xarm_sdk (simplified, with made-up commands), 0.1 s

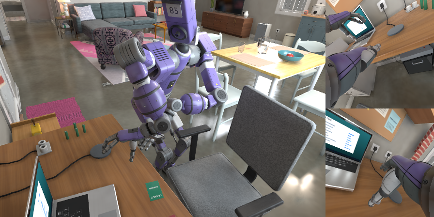R 296 -551 863, -15 -44 -89, -57 -69 44, 96, tips 15 -12 123, 21 104 125, 4 106 125, -13 107 121. L 236 -312 754, -1 -17 -99, -16 97 -16, 30, tips 55 -104 75, 27 -143 97, 4 -153 102, -18 -145 97. Camera 865 -850 1472, -62 59 -52, 68 74 3
right.set_servo_cartesian([296.4, -551.4, 863.4, 153.6, -8.3, -35.3])
right.set_gripper_position(850)
right.move_thumb(15.0, -11.8, 122.9)
right.move_index(20.8, 104.3, 124.7)
right.move_middle(4.1, 106.4, 125.0)
right.move_ring(-12.7, 106.9, 121.5)
left.set_servo_cartesian([235.6, -311.7, 754.5, -170.6, -2.1, -170.8])
left.set_gripper_position(262)
left.move_thumb(55.3, -103.6, 74.6)
left.move_index(26.7, -143.3, 96.9)
left.move_middle(4.1, -153.3, 101.6)
left.move_ring(-17.9, -144.7, 97.4)

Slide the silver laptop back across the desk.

right.set_servo_cartesian([294.3, -542.7, 872.5, 152.5, -8.6, -35.2])
right.move_thumb(15.4, -11.5, 123.4)
right.move_index(21.2, 105.1, 124.3)
right.move_middle(3.9, 105.8, 125.6)
right.move_ring(-12.5, 106.2, 121.7)
left.set_servo_cartesian([235.5, -311.8, 754.5, -170.6, -2.1, -170.8])
left.set_gripper_position(265)
left.move_thumb(55.4, -103.6, 74.6)
left.move_index(27.0, -143.4, 97.3)
left.move_middle(4.1, -153.5, 102.4)
left.move_ring(-17.8, -144.7, 97.4)
